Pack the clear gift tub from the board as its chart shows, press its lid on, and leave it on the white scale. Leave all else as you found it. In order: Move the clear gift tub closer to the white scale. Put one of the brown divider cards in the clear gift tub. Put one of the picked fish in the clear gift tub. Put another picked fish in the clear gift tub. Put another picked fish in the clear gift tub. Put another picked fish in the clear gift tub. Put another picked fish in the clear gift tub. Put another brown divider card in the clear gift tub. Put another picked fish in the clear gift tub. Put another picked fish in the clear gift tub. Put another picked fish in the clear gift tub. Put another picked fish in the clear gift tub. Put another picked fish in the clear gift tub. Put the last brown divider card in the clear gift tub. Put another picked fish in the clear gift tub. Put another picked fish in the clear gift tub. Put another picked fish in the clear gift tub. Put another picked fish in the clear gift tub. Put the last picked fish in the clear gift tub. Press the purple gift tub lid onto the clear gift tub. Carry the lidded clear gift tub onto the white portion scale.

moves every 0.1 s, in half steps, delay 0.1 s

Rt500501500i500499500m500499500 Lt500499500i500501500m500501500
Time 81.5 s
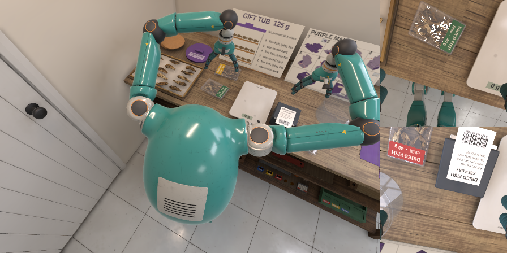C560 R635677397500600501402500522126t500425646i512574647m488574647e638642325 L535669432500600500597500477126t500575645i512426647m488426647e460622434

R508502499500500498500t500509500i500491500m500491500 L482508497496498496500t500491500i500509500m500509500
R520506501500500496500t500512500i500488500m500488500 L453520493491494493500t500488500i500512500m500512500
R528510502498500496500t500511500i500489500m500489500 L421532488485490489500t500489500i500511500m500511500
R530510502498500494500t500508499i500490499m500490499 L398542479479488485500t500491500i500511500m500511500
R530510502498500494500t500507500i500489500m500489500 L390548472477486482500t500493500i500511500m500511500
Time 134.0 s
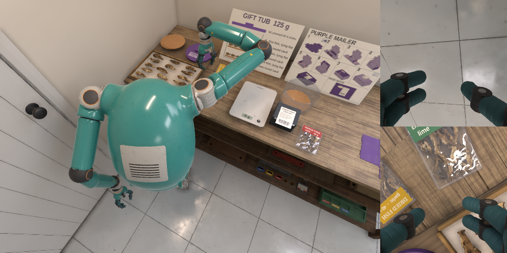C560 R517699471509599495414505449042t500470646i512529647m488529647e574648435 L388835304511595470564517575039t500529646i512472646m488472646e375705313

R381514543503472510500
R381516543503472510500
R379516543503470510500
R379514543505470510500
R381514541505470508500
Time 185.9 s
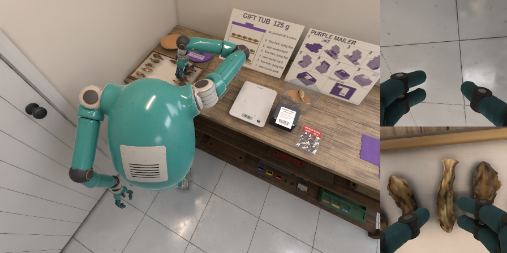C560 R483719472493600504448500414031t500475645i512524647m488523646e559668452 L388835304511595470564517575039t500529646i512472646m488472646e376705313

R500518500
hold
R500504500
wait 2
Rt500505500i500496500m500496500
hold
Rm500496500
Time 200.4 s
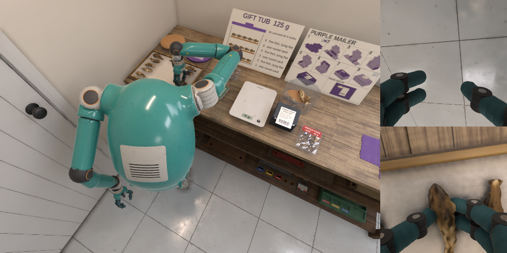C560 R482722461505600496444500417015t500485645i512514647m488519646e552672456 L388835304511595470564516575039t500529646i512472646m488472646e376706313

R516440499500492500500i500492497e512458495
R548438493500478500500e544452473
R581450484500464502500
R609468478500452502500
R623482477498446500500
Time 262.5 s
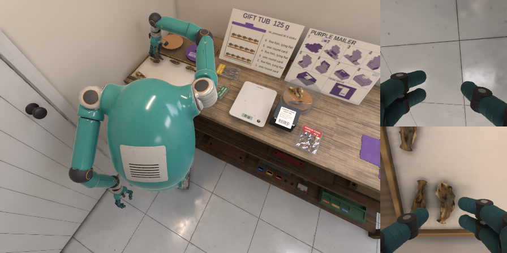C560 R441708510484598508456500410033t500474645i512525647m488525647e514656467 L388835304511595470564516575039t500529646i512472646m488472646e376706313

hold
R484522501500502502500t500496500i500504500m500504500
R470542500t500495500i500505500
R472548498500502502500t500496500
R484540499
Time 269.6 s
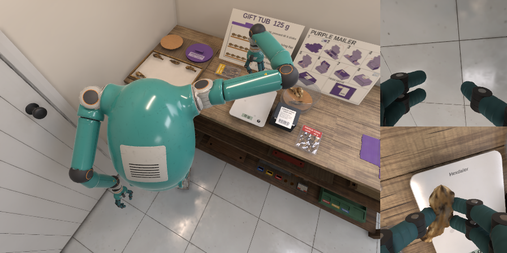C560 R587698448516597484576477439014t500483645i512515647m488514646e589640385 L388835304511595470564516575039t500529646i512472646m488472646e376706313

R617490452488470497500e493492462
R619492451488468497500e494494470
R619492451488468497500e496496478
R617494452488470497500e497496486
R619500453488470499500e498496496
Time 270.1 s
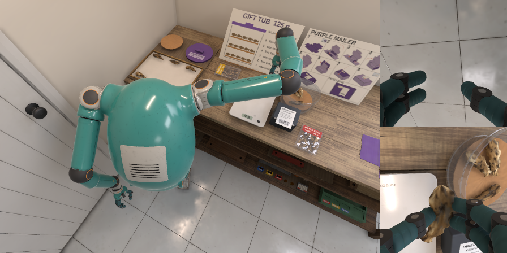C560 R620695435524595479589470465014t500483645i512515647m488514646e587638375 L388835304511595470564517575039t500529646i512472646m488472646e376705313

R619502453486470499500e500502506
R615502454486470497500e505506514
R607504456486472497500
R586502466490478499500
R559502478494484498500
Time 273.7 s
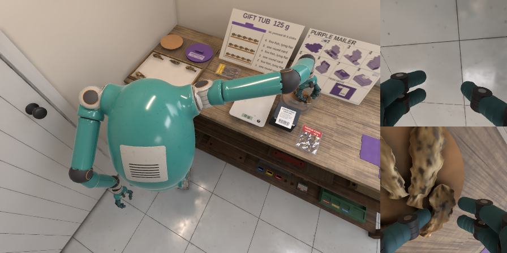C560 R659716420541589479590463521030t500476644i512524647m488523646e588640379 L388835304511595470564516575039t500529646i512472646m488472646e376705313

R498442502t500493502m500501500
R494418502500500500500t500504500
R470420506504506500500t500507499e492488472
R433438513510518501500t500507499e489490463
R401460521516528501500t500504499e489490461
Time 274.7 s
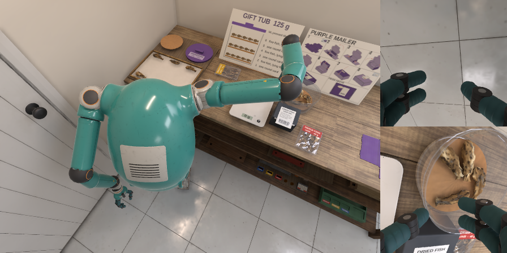C560 R625695427534592482592463484033t500474645i512524647m488524646e584636366 L388835304511595470564516575039t500529646i512472646m488472646e376706313

R374512533518540505500e505504512
R372512535516542505500e510506521
R372514535516542505500e510506531
R372516533515542507500e513510541
R372516533515542507500
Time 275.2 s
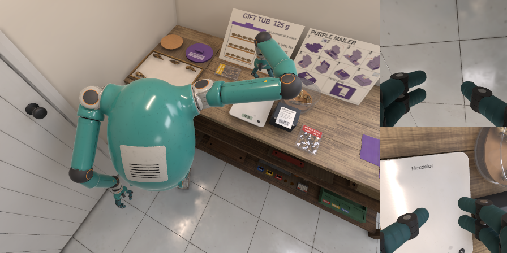C560 R591697436526596487579471446033t500474645i512524647m488524646e586637370 L388835304511595470564516575039t500529646i512472646m488472646e376706313

R372516535515542507500
R372516533513542507500
R374514531513542507500
R374514529511542507500
R372514529511542507500
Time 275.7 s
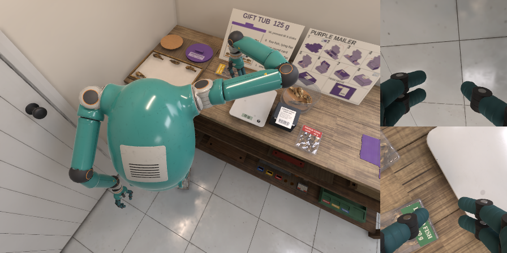C560 R557701444517598491553484417033t500474645i512524647m488524646e588640388 L388835304511595470564516575039t500529646i512472646m488472646e376705313

R374514527511544507500
R375514525509544507500e474522618
R373514525509544507500
R373514525509542507500
R373514517509542509500
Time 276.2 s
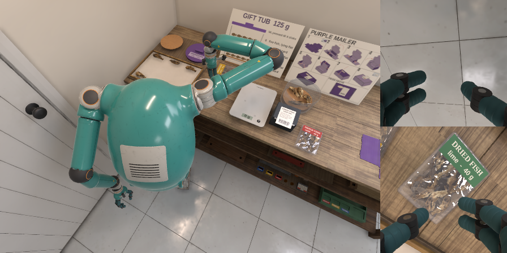C560 R522704451508600495517494402033t500474645i512524647m488524646e583646420 L388835304511595470564517575039t500529646i512472646m488472646e375705313

R370514505507544510500
R369514491507544510500e419508600
R372512479505542510500
R390510476505536508500
R419508484503526508500
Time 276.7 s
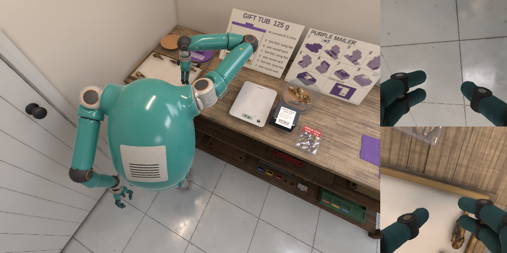C560 R487708451499600500479500402033t500474645i512524647m488524646e561650449 L388835304511595470564516575039t500529646i512472646m488472646e375706313

R451506491500516506500
hold
R498500500
hold
hold
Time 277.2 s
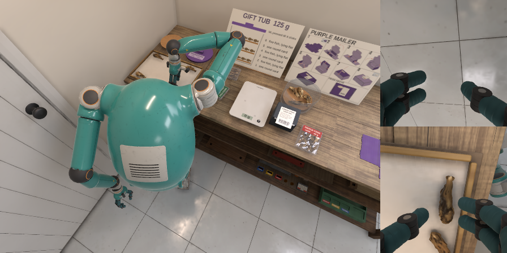C560 R475709448496600501466500406033t500474645i512524647m488524646e551652456 L388835304511595470564517575039t500529646i512472646m488472646e375705313

R486520507502502498500t500497500i500503500m500503500
R475538512502504498500
R477542510500504498500m500503500
R488536507
R499524508
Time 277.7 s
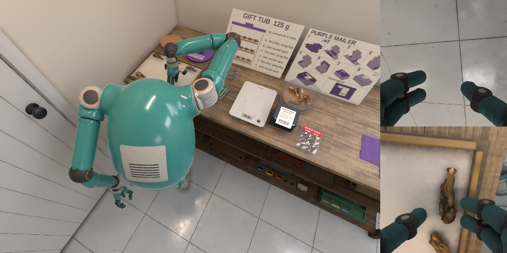C560 R471716450497600502464501407038t500472645i512527647m488527646e546656459 L388835304511595470564517575039t500529646i512472646m488472646e376706313

R505510510
R505506512
R505510512
R503518508
R502522504
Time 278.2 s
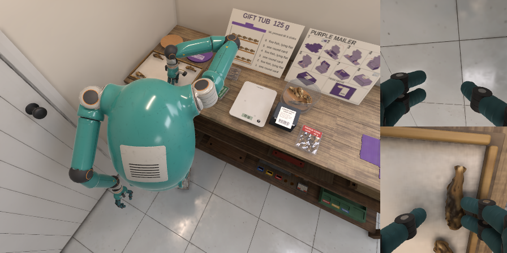C560 R471720453497600502464501407039t500471645i512527647m488528646e547658459 L388835304511595470564516575039t500529646i512472646m488472646e376705313

R500514500
hold
hold
R500500500
hold
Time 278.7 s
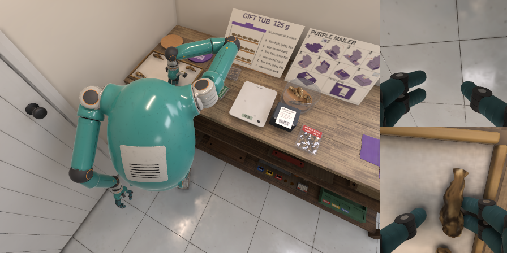C560 R471723453497600502464501407039t500471645i512527647m488528646e547660459 L388835304511595470564516575039t500529646i512472646m488472646e376705313

Rt500504500i500495500m500496500
Rm500495500
Rt500504500i500495500
Rt500504500i500495500m500495500
Rt500504500i500495500m500495500
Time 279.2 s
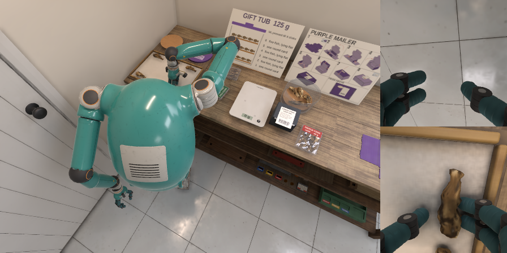C560 R471723453497600502464501407031t500475645i512523647m488524646e547660459 L388835304511595470564516575039t500529646i512472646m488472646e376705313

Rt500504500i500495500
Rt500504500i500495500m500495500
Rt500504500i500495500m500495500
Rt500504500i500495500
Rt500499500i500497500m500495500
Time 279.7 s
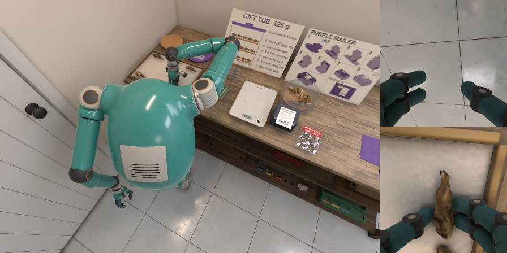C560 R471723453497600502464501407020t500480645i512517647m488518646e547660459 L388835304511595470564516575039t500529646i512472646m488472646e376705313

Rt500503499i500497499m500498499
Rt500506498i500495498m500496499
R500496500t500510496i500494497m500496498
R500472500e502476498
R506446500t500509497i500493498m500494498e508462493
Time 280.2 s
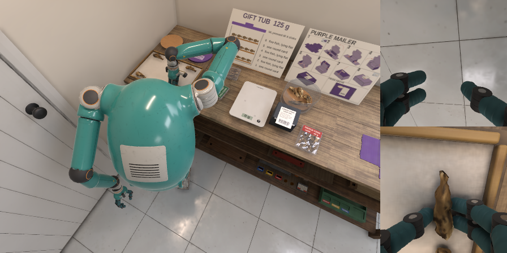C560 R471723453497600502464501407017t500481645i512515647m488516647e547660459 L388835304511595470564517575039t500529646i512472646m488472646e376706313

R534438498e538460475
R570444495498498500500i500493498e573462449
R602458499
R622478499496498500500
R632484495496496500500
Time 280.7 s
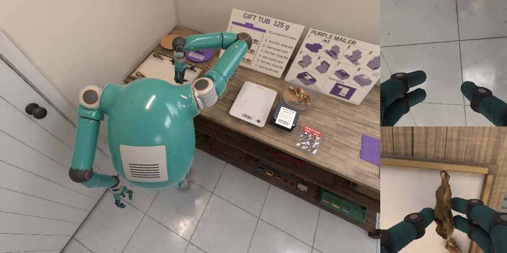C560 R485708453497600502465500406016t500482645i512515647m488516646e561650449 L388835304511595470564517575039t500529646i512472646m488472646e376705313

R632484491498496500500
R629484485500496500500
R629484479498496500500
R629484475
R629482475498498500500e519470350
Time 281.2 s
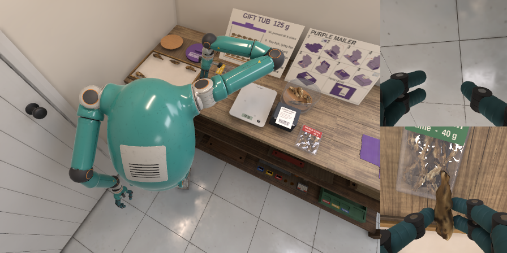C560 R520704450496600499468498405016t500482645i512515647m488516646e586645411 L388835304511595470564516575039t500529646i512472646m488472646e376705313

R628482473498496500500
R628484473
R628484473498496500500
R626484473e484490421
R628484471498496498500e485496437
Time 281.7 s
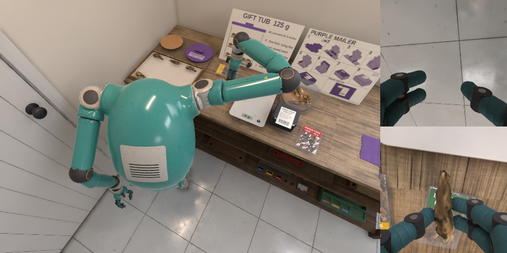C560 R552700444495600498470497405016t500482645i512515647m488516646e587638376 L388835304511595470564516575039t500529646i512472646m488472646e376705313

R628484471498496498500e487498453
R628484471498496500500e490498467
R626486471e495500480
R628488471498496498500e497500492
R628492471498496498500e502502506
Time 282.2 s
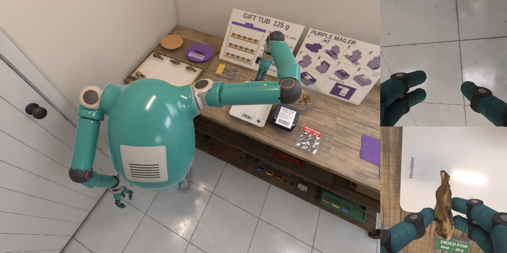C560 R587696436493600496473495404016t500482645i512515647m488516646e584637364 L388835304511595470564516575039t500529646i512472646m488472646e376705313

R626496471498496498500e507504518
R628500473498496498500e510506529
R625502475498496498500e515508543
R619502477498496500500e516510555
R593502483e512510549
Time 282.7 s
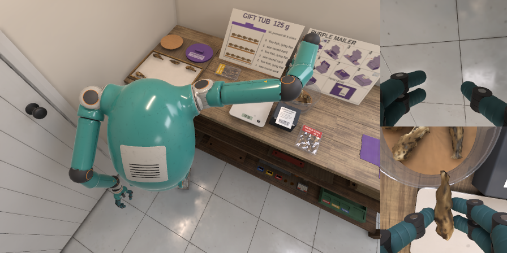C560 R625694427493600494476493403016t500482645i512515647m488516646e586638369 L388835304511595470564516575039t500529646i512472646m488472646e375706313

R563502489
R532502498500498496500
hold
R500500502
hold
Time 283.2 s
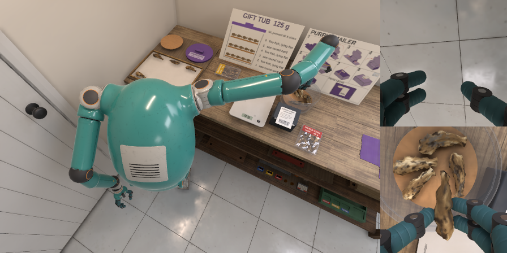C560 R639695424493600494478493403016t500482645i512515647m488516646e588640378 L388835304511595470564516575039t500529646i512472646m488472646e376706313

R500504502
R496528504
R494554504
R494566502
R492568505
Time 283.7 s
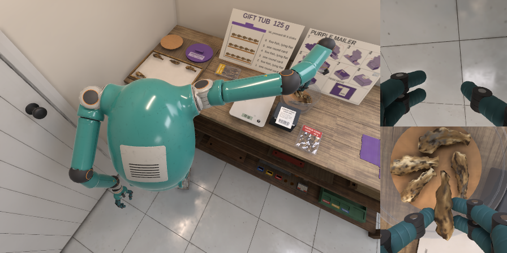C560 R639699425494600494478493403016t500482645i512515647m488516646e588640378 L388835304511595470564516575039t500529646i512472646m488472646e375705313

R494556502
R496544500498500500500
R496534500
R498528500
R500516500
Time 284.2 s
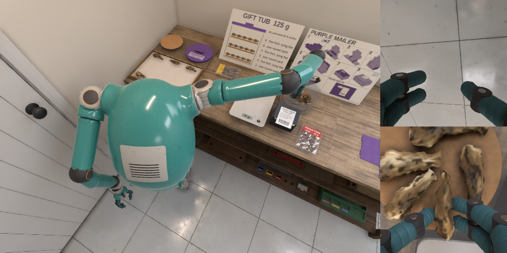C560 R637715426494600493478492403016t500482645i512515647m488516646e589641379 L388835304511595470564517575039t500529646i512472646m488472646e376705313

hold
hold
hold
Rt500506498i500494498m500495498
Rt500502499i500498499m500498499
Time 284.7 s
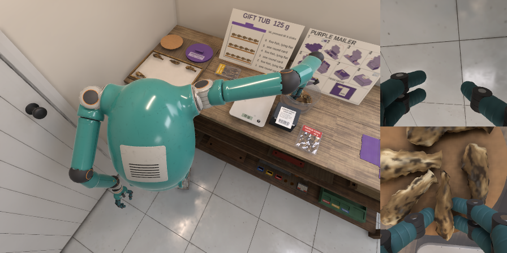C560 R637717426494600493478492403016t500482645i512515647m488516646e589641379 L388835304511595470564516575039t500529646i512472646m488472646e376706313

Rt500499500i500501500m500501500
Rt500498500i500502500m500502500
Rt500497500i500504500m500504500
Rt500496500i500504500m500505500
Rt500494500i500507500m500506500
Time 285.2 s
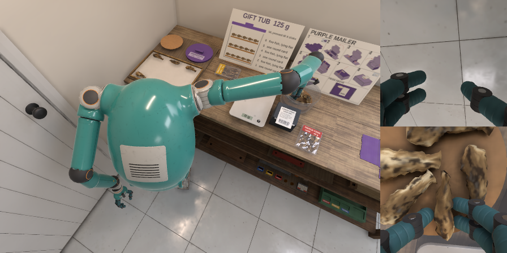C560 R637716426494600493478492403021t500480645i512517647m488518646e589641379 L388835304511595470564516575039t500529646i512472646m488472646e376706313

Rt500493500
Rt500493501
hold
R500498500
R500478500e499504490
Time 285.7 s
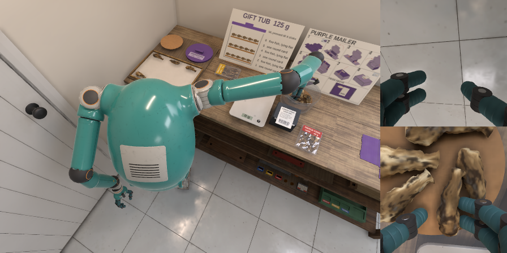C560 R637716426494600493478492403034t500473645i512524647m488524647e589641379 L388835304511595470564516575039t500529646i512472646m488472646e376705313

R500454500
R504428500t500503500
R502414502500498500500t500504500
R475422520504496502500
R445440542506494504500
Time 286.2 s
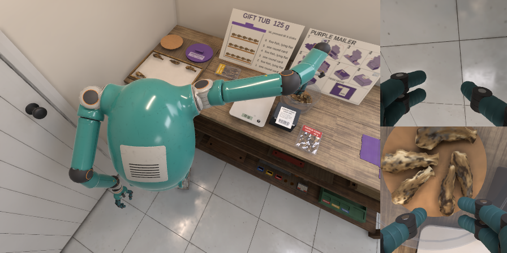C560 R638702426494600493478492403034t500473646i512524647m488524647e588640377 L388835304511595470564516575039t500529646i512472646m488472646e376705313

R416466560508490503500
R399486569510488503500e499502484
R391496574512486503500e501506492
R391500574512488505500e502504504
R391504572510488505500e503504514
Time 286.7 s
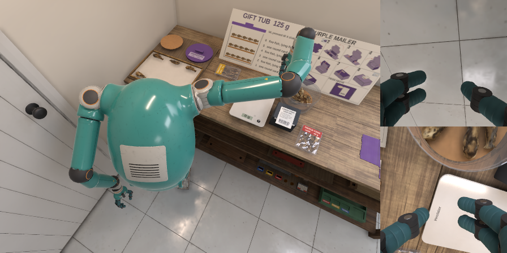C560 R615693441492600501488500401032t500475646i512524647m488524647e587639374 L388835304511595470564517575039t500529646i512472646m488472646e376705313

R391506572510488505500e504502522
R391510574512488503500e506506530
R393512574512488503500
R391512574512486503500
R391512572512488503500
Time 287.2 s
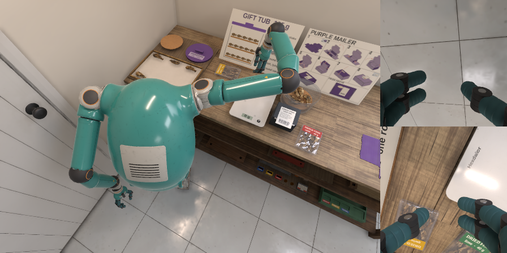C560 R586695461489599510499510401032t500475646i512524647m488524647e589641381 L388835304511595470564517575039t500529646i512472646m488472646e376705313

R393512572512488503500
R393512572512488501500
R391514574512488501500
R391514574514488501500
R393512572514488501500
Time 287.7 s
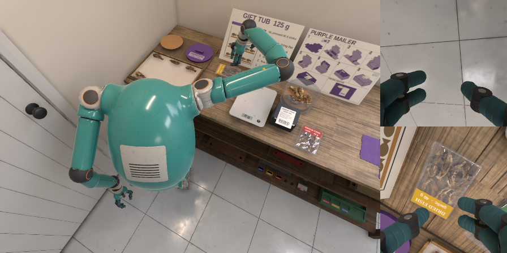C560 R559698479487597518509519402032t500475646i512524647m488524647e588643399 L388835304511595470564516575039t500529646i512472646m488472646e376706313

R393512572514488501500e476512590
R393512574512488501500e469508592
R393510574514488501500
R391512572514488499500
R393512572514488499500
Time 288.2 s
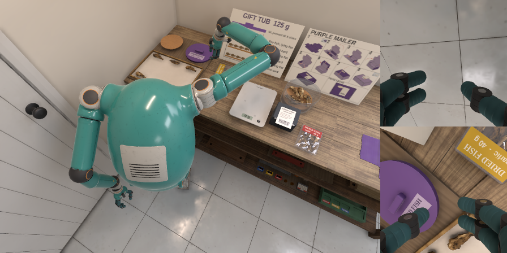C560 R529701498483595527520531407032t500475646i512524647m488524647e581647424 L388835304511595470564517575039t500529646i512472646m488472646e375705313

R393512572514488499500
R393512572514488499500
R391512572514490499500e421512580
R393512572514490499500
R397512570514490497500
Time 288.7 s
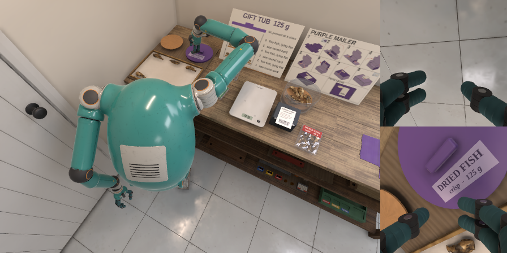C560 R496705520480591537531542415032t500475646i512524647m488524647e563652448 L388835304511595470564517575039t500529646i512472646m488472646e375706313

R401512567514490499500
R422510554510492499500
R448506536508494499500
R475502518
hold
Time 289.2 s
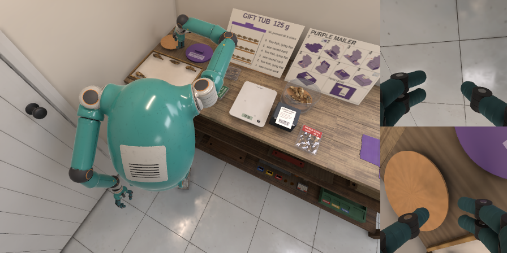C560 R473708535478587544538549422032t500475646i512524647m488524647e542656461 L388835304511595470564517575039t500529646i512472646m488472646e375706313

hold
hold
hold
R500520506510500503500t500505500i500495500m500496500
R499540510519500509500m500495500
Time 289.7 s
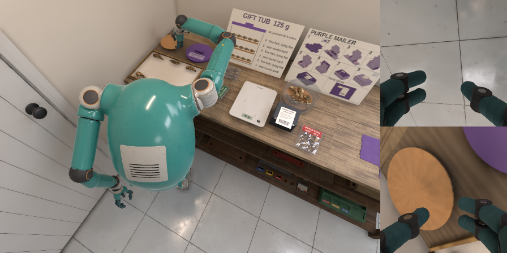C560 R472708536478587545538550422032t500475646i512524647m488524647e542656461 L388835304511595470564516575039t500529646i512472646m488472646e376705313

R497548508521500511500t500502499i500498499m500499500
R497540508519500509500t500505498i500496498m500496499
R495532510510500505500t500501500i500499500m500498500e508518495
R495524510m500498500e494510502
R493514513e492506503
